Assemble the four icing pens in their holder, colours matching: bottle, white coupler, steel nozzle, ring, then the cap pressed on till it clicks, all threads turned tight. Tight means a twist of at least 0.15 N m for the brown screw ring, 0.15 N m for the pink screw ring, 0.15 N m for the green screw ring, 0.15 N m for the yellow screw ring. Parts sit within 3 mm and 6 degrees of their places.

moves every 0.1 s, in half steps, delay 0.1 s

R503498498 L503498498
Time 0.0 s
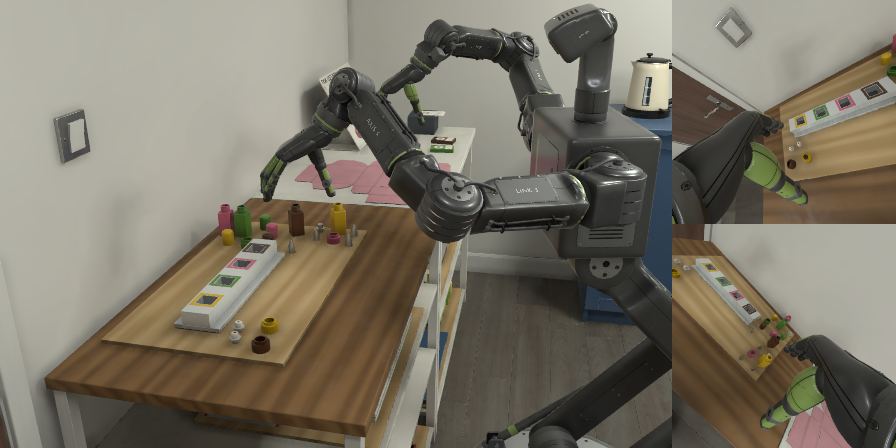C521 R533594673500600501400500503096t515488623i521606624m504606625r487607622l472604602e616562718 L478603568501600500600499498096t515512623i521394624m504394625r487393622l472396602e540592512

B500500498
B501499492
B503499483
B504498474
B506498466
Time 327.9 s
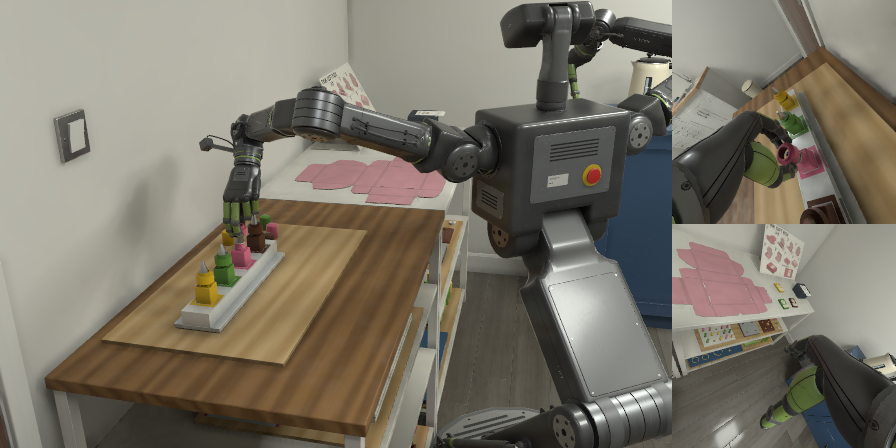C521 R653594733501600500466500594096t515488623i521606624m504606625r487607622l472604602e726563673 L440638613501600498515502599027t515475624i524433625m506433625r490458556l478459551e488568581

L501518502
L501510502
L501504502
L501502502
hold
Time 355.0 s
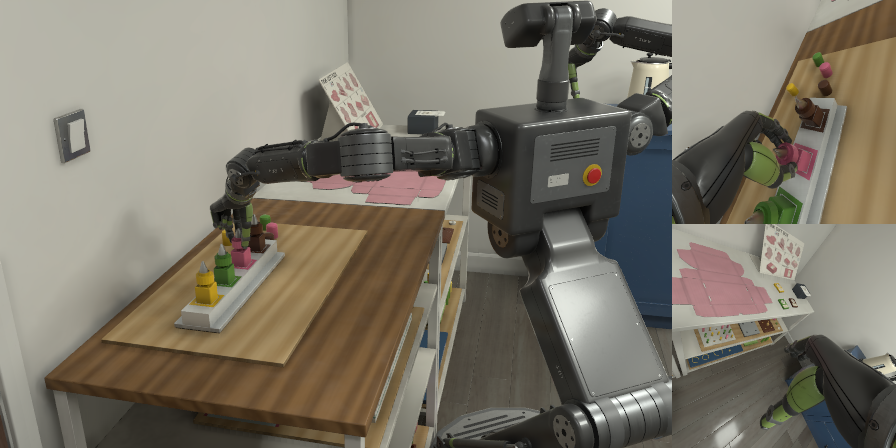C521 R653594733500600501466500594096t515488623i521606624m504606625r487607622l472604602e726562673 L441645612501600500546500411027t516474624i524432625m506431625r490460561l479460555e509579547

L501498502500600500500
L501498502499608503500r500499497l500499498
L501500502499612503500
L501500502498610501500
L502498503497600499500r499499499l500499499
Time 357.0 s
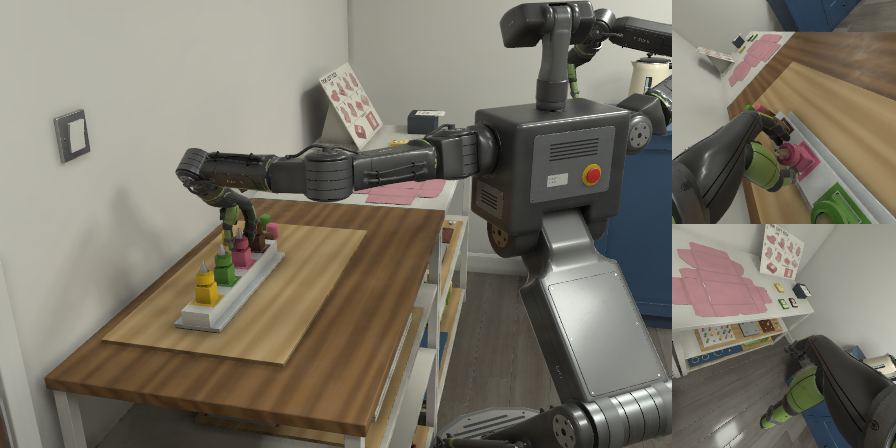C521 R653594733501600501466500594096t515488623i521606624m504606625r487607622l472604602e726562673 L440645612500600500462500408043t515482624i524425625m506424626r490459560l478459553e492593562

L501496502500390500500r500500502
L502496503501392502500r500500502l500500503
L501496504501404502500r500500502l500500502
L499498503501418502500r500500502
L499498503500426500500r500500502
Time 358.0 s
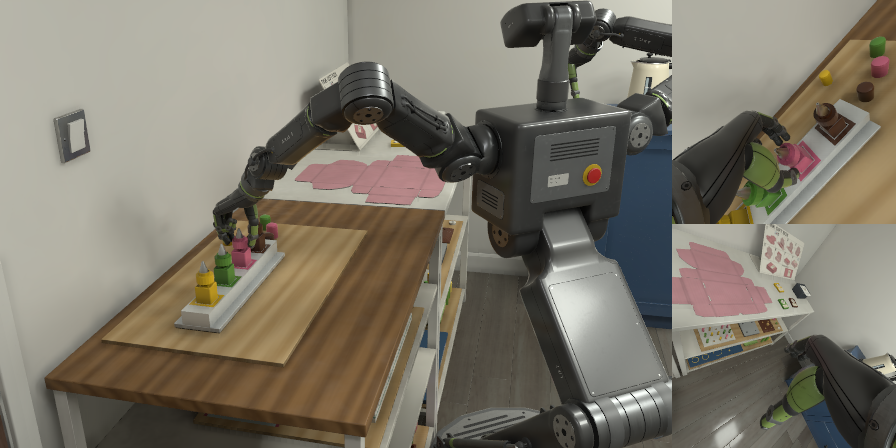C521 R653594733501600501466500594096t515488623i521606624m504606625r487607622l472604602e726562673 L441644612500600500587500450044t515483624i524424625m506424626r490459566l479460559e510555560

hold
L499498498500498500500
hold
L499498503500500500500t500493500i500507500m500508500
L499498503500504500500t500488500i500512500m500512500
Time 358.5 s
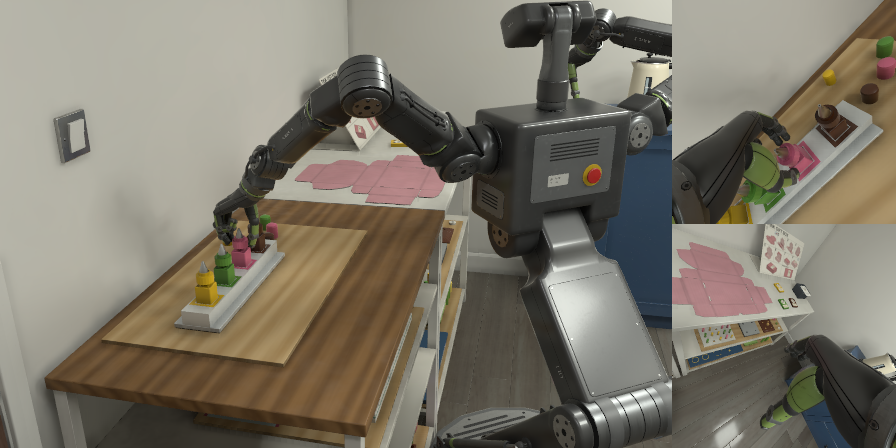C521 R653594733501600501466500594096t515488623i521606624m504606625r487607622l472604602e726562673 L440644612500600500588500453044t515483624i524424625m506424626r490459566l479460559e509552562

L501500502500506500500t500489500i500512500m500511500
L500500500500508500500t500498500i500506500m500503500
L500500500500512500500t500495499i499502499m500503498
L500500500500522500500t501486497i499505498m500506497r500500497l500500498
L500500500500534500500t501478494i498509497m500510496
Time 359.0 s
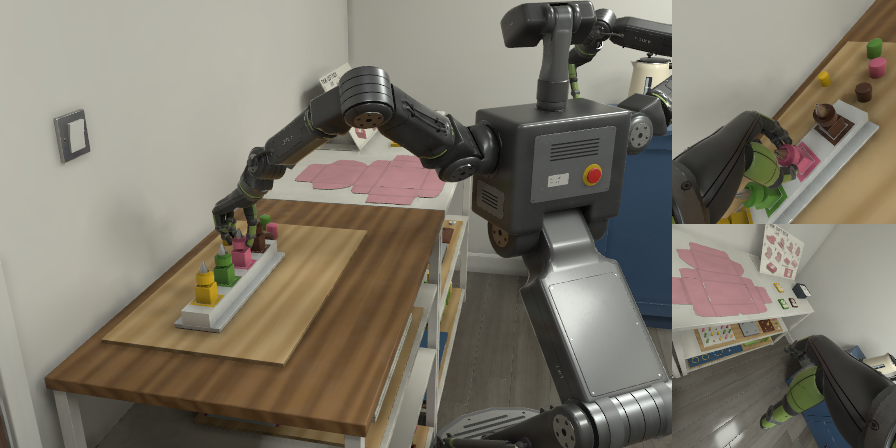C521 R653594733501600501466500594096t515488623i521606624m504606625r487607622l472604602e726562673 L440644612500600500584500445029t515477625i524433626m506433626r490459566l479460559e510557558

L500500500500550500500t501478493i499510497r500500497l500500497
L501500502498564501500t501478493i499511497m500512496r500500497
L501500502498570501500r500500497l501499498
L499500503498580501500t501479494r500500497l501499498
L501500504498592501500r500500497l500499498
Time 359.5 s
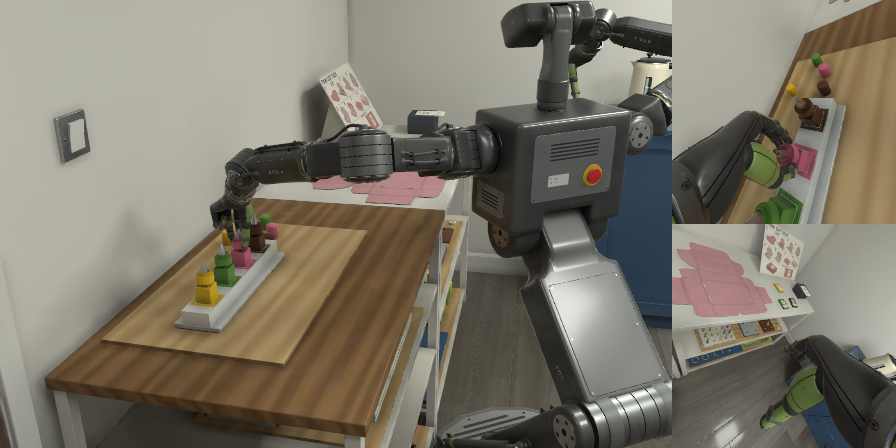C521 R653594733500600501466500594096t515488623i521606624m504606625r487607622l472604602e726562673 L441645612500600500545500411027t516475624i524434625m507433626r490460561l479460555e509580547

L501500502498604501500
L501500502498608501500r500499497l500500498
L501500502500610500500
L501500502500610500500l500499498
L501500502498598501500
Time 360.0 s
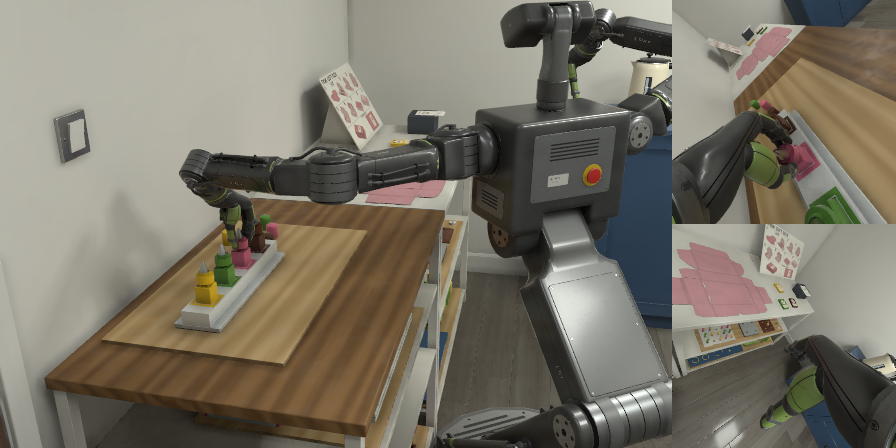C521 R653594733501600501466500594096t515488623i521606624m504606625r487607622l472604602e726562673 L441645612500600501452501413027t516475624i524434625m507433626r490459557l479459552e494593560

L501500502498582501500r499499499l500499499
L503500501497554499500
hold
hold
L500500500498500501500
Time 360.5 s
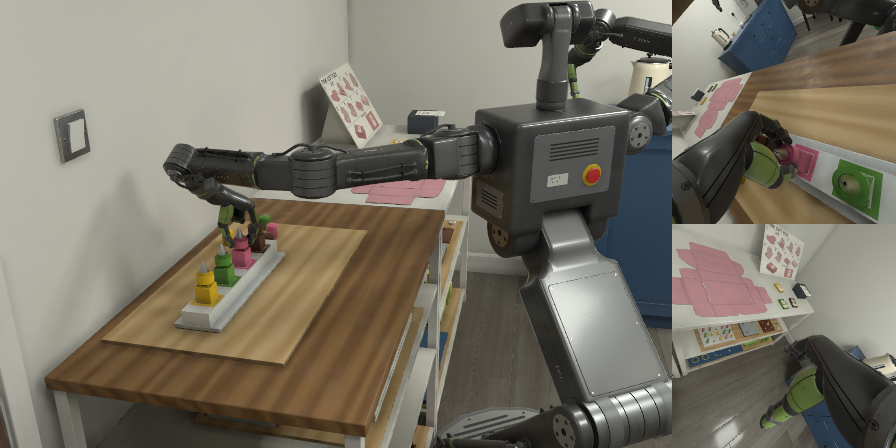C521 R653594733501600501466500594096t515488623i521606624m504606625r487607622l472604602e726562673 L441645612501600501415501447027t516475624i525434625m507433626r490458556l478458551e485595575

L501500502t500481495i498510498m499511496r500499499
L501500502498498501500t500491498i499504499m500505498
L501500502500494500500t500501500i500499500m500499500r500501500
L501500502500482500500t500502500i500497500m500497500r500501500
L501500502500464500500t500504500i500495500m500495500
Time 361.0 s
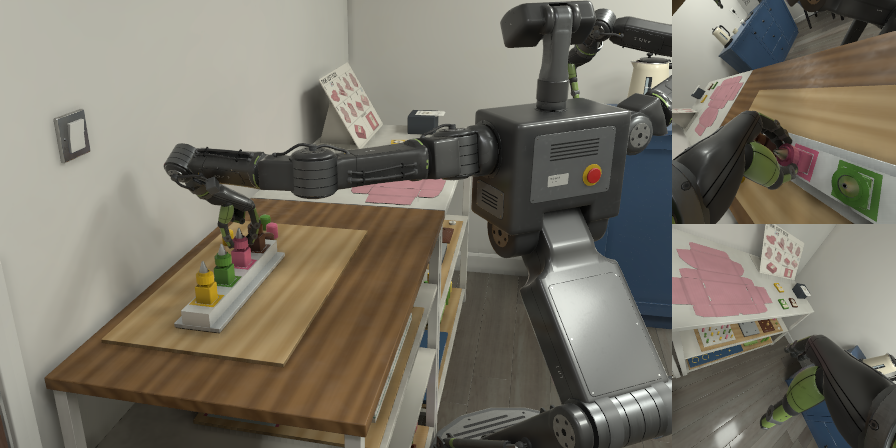C521 R653594733501600501466500594096t515488623i521606624m504606625r487607622l472604602e726562673 L441645612500600501417501445030t515477624i524433625m507432626r490458556l478458551e485595575

L501498502500438500500t500508500i500491500m500491500r500500503l500501501
L502498499500414500500m500493500r500501503l501502505
L502496499500400500500t500503500m500496500r500501507l500501503
L503496501500396500500i499499500l501502504
L501496502500396500500r500500503l501502503
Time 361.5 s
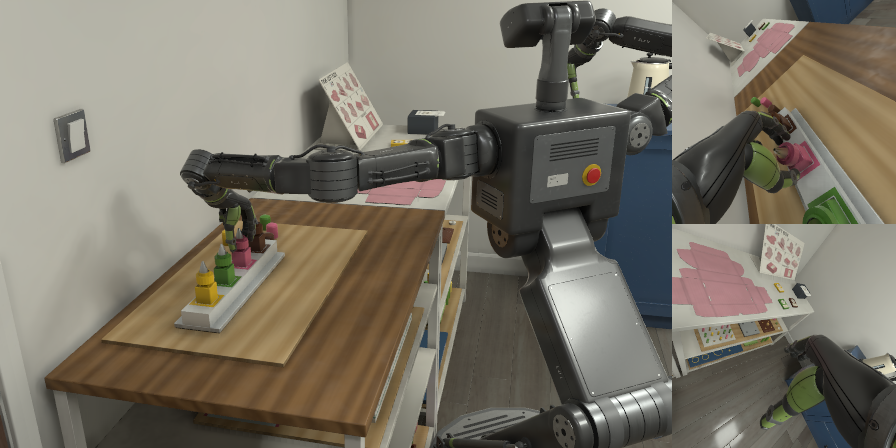C521 R653594733501600501466500594096t515488623i521606624m504606625r487607622l472604602e726562673 L440645612500600500472500404046t515484624i524423626m507423626r490460561l478460555e494592559

L501496502500394500500t500499500r500500502
L501496504501402502500r500500502l500500502
L501496504501412502500m500501500r500500502
L499498503501422502500r500500502l500500501
L499498503501432502500l500500501
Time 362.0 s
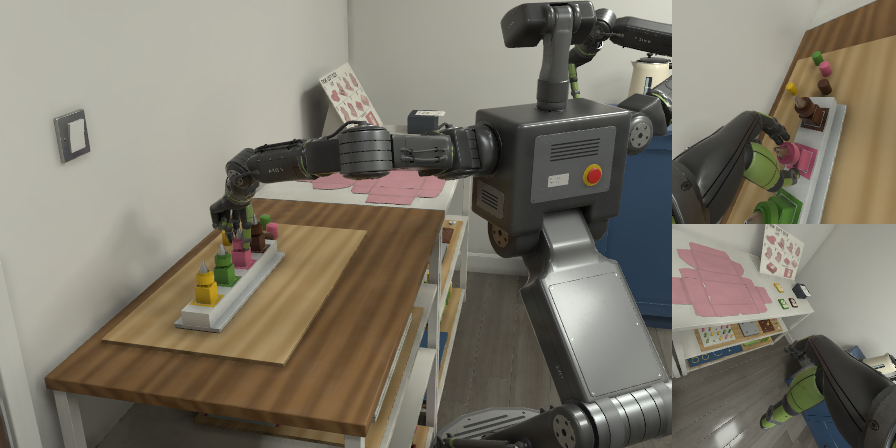C521 R653594733501600501466500594096t515488623i521606624m504606625r487607622l472604602e726562673 L440645612500600499558499419044t515483624i523424626m507423626r490460565l479461558e508578547

L501498504502442499500
L501498504502458499500
hold
L501498502
hold
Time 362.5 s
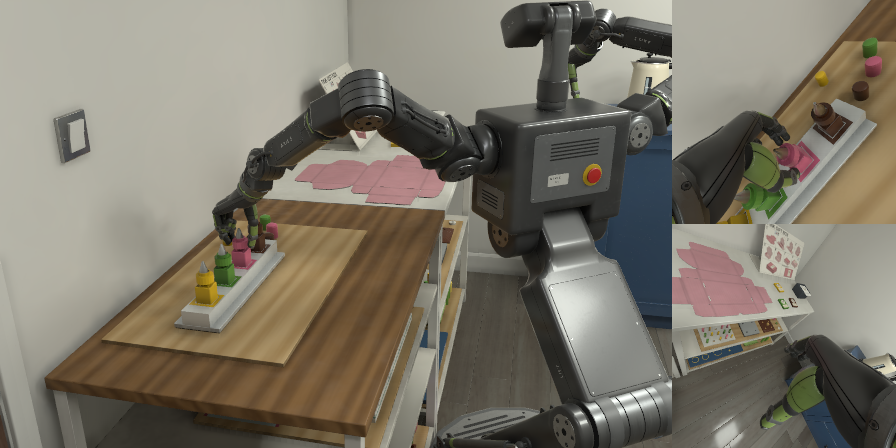C521 R653594733501600501466500594096t515488623i521606624m504606625r487607622l472604602e726562673 L440645612500600500583500445044t515483624i523424626m507424626r490460566l478461559e510558557

Lt500499500i500502500m500502500
Lt500488500i500512500m500513500
L501498504500504500500i500512500
L501498504500508500500t500489500i500506500m500506499
L501500502500510500500t500499499m500502498
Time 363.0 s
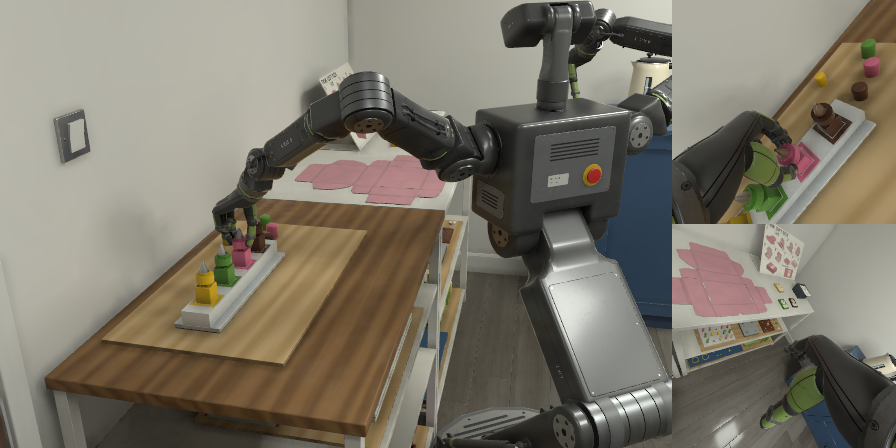C521 R653594733501600501466500594096t515488623i521606624m504606625r487607622l472604602e726562673 L440645613500600500582500443029t515477625i524432626m507433627r490460566l478461559e510558557

L501500502500516500500t501488497i499506498m499507497r500500498l501499499
L501500502500526500500t502479493i499512496m499512495r500500497l501500497
L501500502500544500500t502473491i498514496m499514495l501499497
L503500501500562500500r500500497
L502500503498576501500i498514496r500500497l501500498
